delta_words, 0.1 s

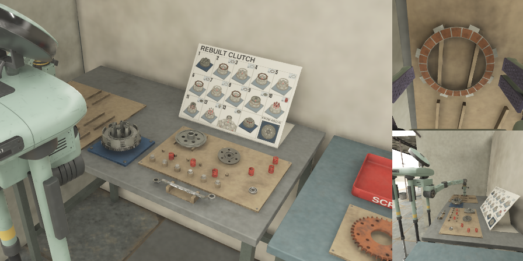R -588 828 1554, 0 100 0, 92 0 -40, 120. Base. Camera 856, 1 53 85, 100 -3 0

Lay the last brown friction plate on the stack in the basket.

R down 4 tipleft 1
